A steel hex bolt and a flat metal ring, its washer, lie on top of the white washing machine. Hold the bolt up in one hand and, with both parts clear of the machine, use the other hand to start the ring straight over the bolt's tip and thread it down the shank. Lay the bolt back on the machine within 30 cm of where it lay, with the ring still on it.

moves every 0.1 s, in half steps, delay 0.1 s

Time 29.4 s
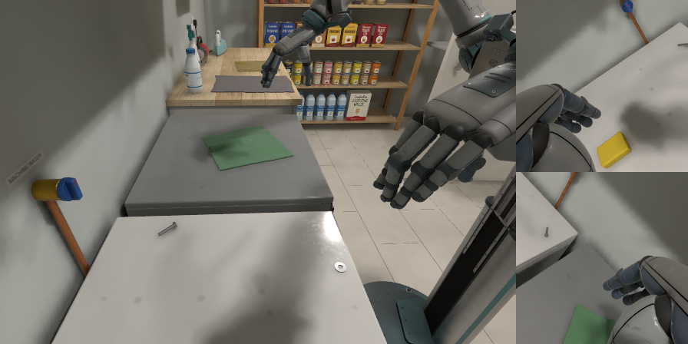C534 R523558432500600501403500474093t515490622i521603619m504605623r487605619l472601598e620488481 L554551316500600501597500526093t515510622i521397619m504395623r487394619l472398598e633474379

hold
Lm500501500
Li498500500m500515501r500508502l500502501
Li496500500m500539494r500536501l501519507
Li495500500m501558477r501558485l504543503
Lm502552466r503561465l508561482
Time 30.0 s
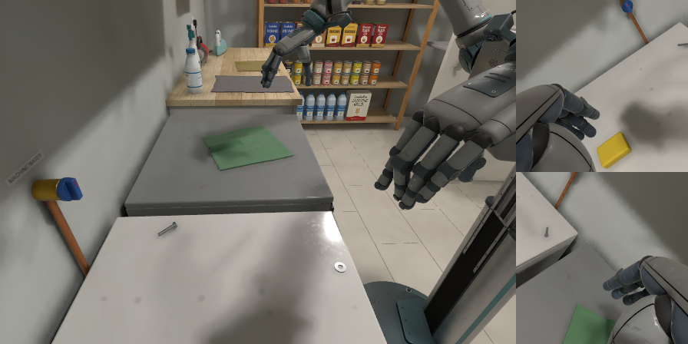C534 R523558432500600501403500474093t515490622i521603619m504605623r487605619l472601598e620488481 L554551316500600501597500526080t515510622i518397619m504433618r487429621l473418605e633474379

Lm502530470r504539462l509549468
Li499500500m501511483r503517472l506526473
Lm501503493r501505487l503508484
Ll502501497
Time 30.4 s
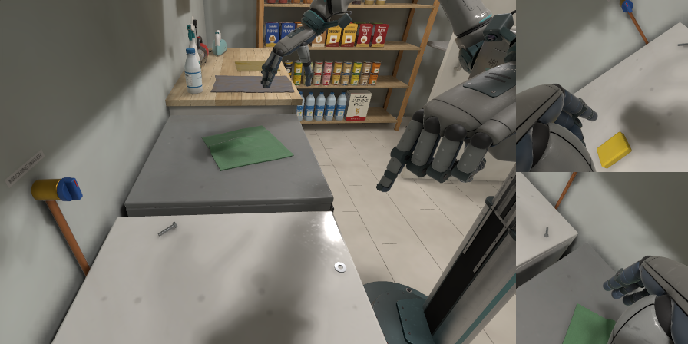C534 R523558432500600501403500474093t515490622i521603619m504605623r487605619l472601598e620488481 L554551316500600501597500526065t515510622i516397619m506463588r491468581l481467575e633474379

Rm500499500 Ll502501497
Ri498500500m500485501r500493502l500498501 Lr500500498
Ri496500500m500461494r500464501l501481507
Ri495500500m501442477r501442485l504457503 Ll501500498
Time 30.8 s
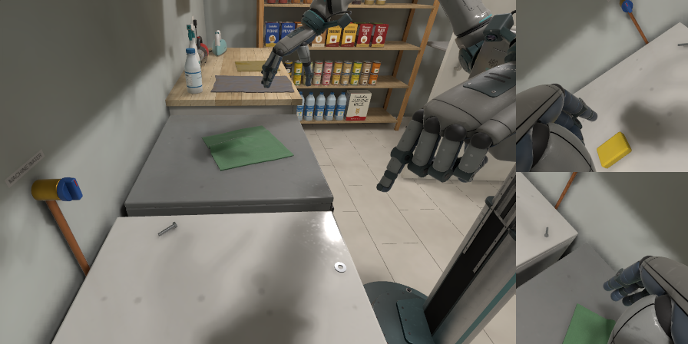C534 R523558432500600501403500474091t515490622i519603619m504589624r487595622l472597601e620488481 L554551316500600501597500526065t515510622i516397619m507464587r491468579l482468572e633474379

Rm502448466r503438464l509439482
Rm502470470r504460461l509451468
Ri499500500m501489483r503483471
Rm501497493r501496487l503492484
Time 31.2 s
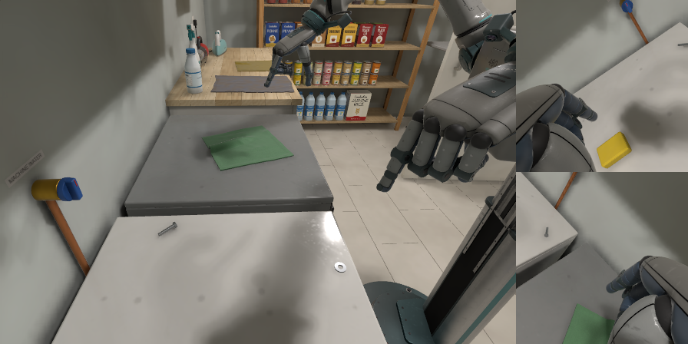C534 R523558432500600501403500474065t515490622i516603619m506538589r491532584l480534578e620488481 L554551316500600501597500526065t515510622i516397619m507464587r491468579l482468571e633474379

Rl502498494
R500504500r500500498 L500504500
R500514500l501500498e500514500 L500514500e500514500
R500528500e500530500 L500528500e500530500
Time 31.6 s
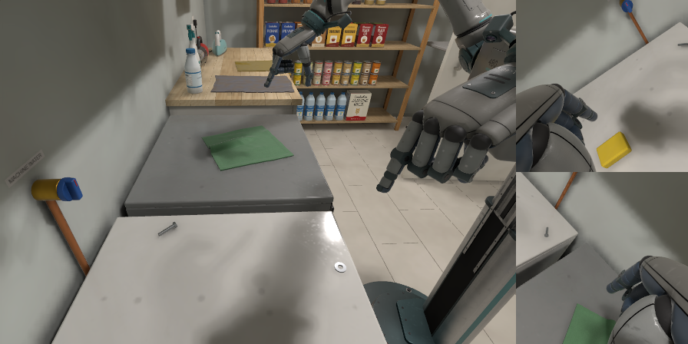C534 R523559432500600501403500474065t515490622i516603619m506537587r491532579l481532572e620489481 L554552316500600501597500526065t515510622i516397619m507464587r491468579l482468571e633475379

R500540500e500540500 L500540500e500540500
R498548501e499542498 L498548501e499542498
R500552500e497542499 L500552500e499542496
R500546500e500542500 L500546500e499542498
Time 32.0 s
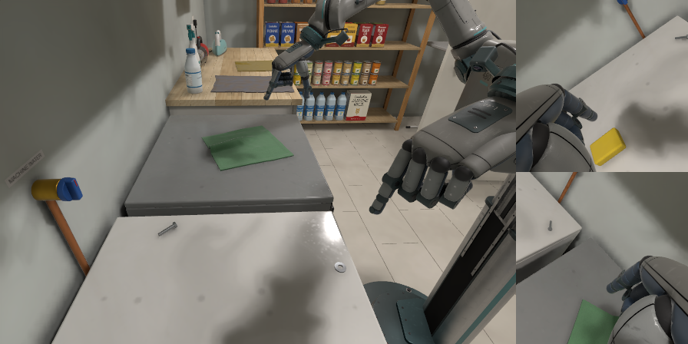C534 R523569432500600501403501474065t515490622i516603619m506537587r491532579l481532571e619498481 L554563316500600501597500525065t515510622i516397619m507464587r491468579l482468571e632484378

R500544500e500542500 L500544500e500542500
R500542500e500542500 L500542500e500542500
R500542500e500542500 L500542500e500542500
R500538500e501540502 L500538500e501542502
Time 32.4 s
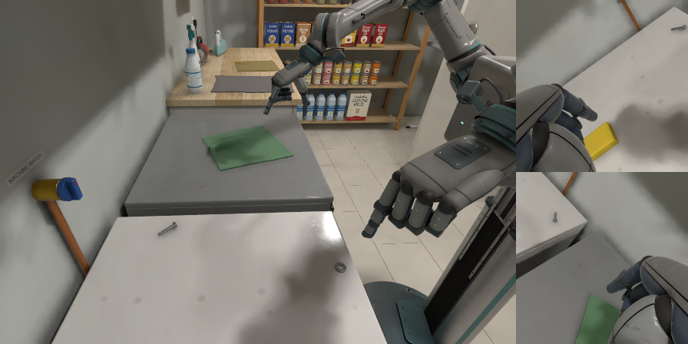C534 R523579432500600501403500474065t515490622i516603619m506537587r491532579l481532571e619508481 L554572316500600501597500525065t515510622i516397619m507464587r491468579l482468571e632493378

R500540500e500542500 L500540500e500542500
R500540500e500542500 L500540500e500542500
R500542500e500542500 L500544500e500542500
R500540500e500542500 L500540500e500542500
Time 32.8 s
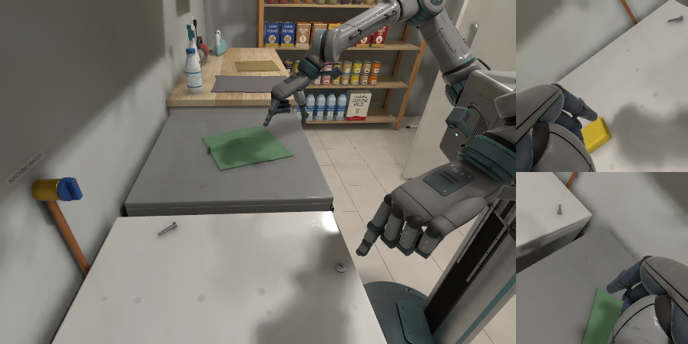C534 R523588432500600501403500474065t515490622i516603619m506537587r491532579l481532571e619517481 L554581316500600501597500526065t515510622i516397619m507464587r491468579l482468571e632502378

R500534500e503540501 L500534500e501542504
R500522500e503534501 L500522500e502538506
R500510500
hold
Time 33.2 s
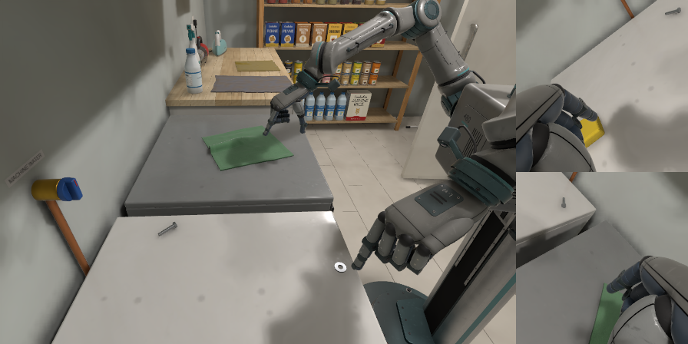C534 R523593432500600501403500474065t515490622i516603619m506537587r491532579l481532571e620524481 L554586316500600501597500526065t515510622i516397619m507464587r491468579l482468571e633510379

hold
hold
hold
R503502501t500506500i500495502 L484504508497504499500t500494500i500505502
R505502502500498500500t500512500i499489503 L466506518493510498500t500488500i499511503
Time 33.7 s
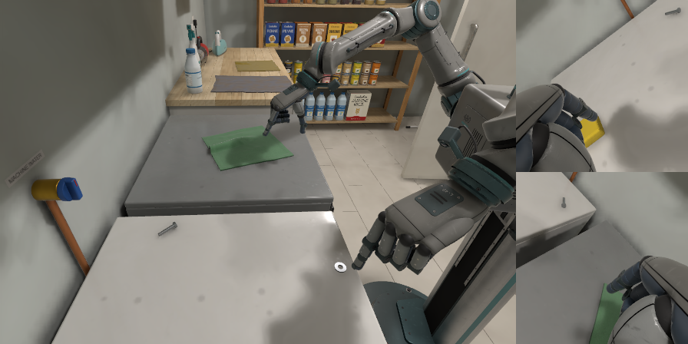C534 R523593432500600501403500474065t515490622i516603619m506537587r491532579l481532571e620523481 L554586316500600501597500525064t515510622i516397619m507464587r491468579l482468571e632509379

R505504502500494500500t500512500i499489503 L441510532487518500500t500488500i499511503
R505506502500494500500t500510498i499490499 L421514541483522500500t500490498i499510499
R508506504500494500500t500510491i500488489 L407516548481526500500t500490491i500512489e450520509
R508504504500492500500t500511487i501487484 L404516551481528500500t500489487i501513484e448522510
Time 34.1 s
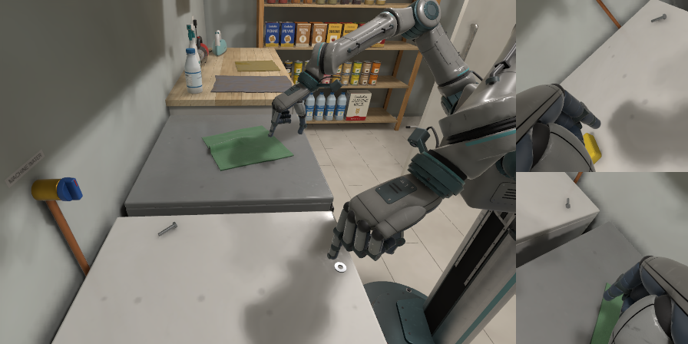C534 R524594432500600501404500471044t515504621i515590621m506537587r491532579l481532571e620524483 L540588323501600490599500511044t515496621i515410621m507464587r491468579l482468571e624512380

R510504503500492500500t501511487i502490486 L402516554480528503500t501489487i502510486e449522505
R510506503500492500500t502512490i502490492 L400518553480528505500t502488490i502510492e448524504
R510506503500492500500t502511494i502490498 L400520553480530505500t500497499i500501500r500500499e451524492
R510506503500492500500t501511496i501494499 L400520553481530507500t501488496i502511496m500501497r500501496l501500497e452522483
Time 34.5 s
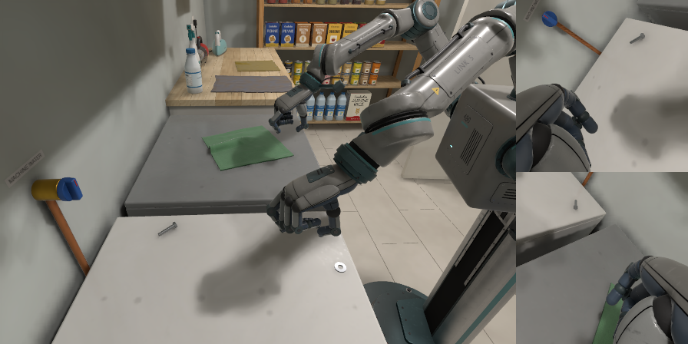C534 R526595433500600501406500465022t517519606i517575606m507537587r491532579l481532571e621525486 L518592333496597476599501490022t517481606i516425606m507464587r491468579l482468571e612518380

R510506503500492500500t500504499i501495500 L403518549480528509500t500497499i501504499m499500500r500500499l501500500e450526486
R510504503498494501500t500503500i500496500 L403518549480528509500t501488495i502512494m500501498r500501497l501500498e448534491
R510506503499494498500t500502500 L404520551482528510500t500501499i499498501m500500502r500500501l500500502e446540492
R508504504499492498500 L404524551482530510500e445546490
